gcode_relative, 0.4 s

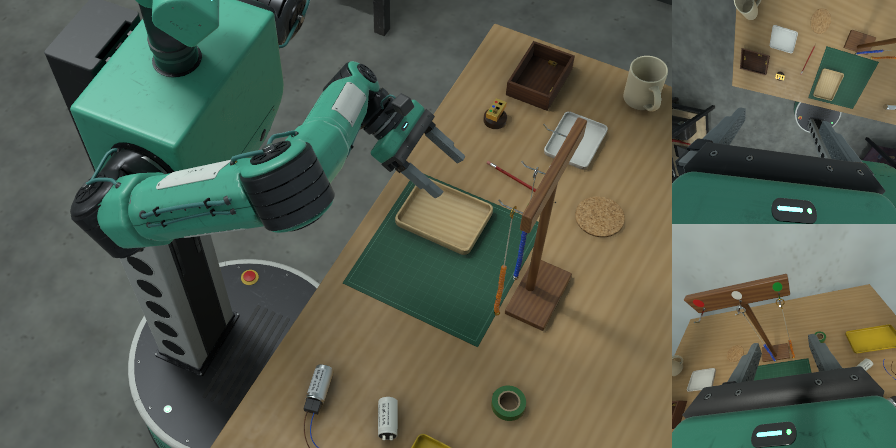R 499 76 398, 83 -5 -55, -7 -100 -1, 70. L 451 516 560, 0 0 -100, 0 -100 0, 110. Base. Camera 840 -857 1722, -29 48 -83, 89 44 -5

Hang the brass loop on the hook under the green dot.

M2
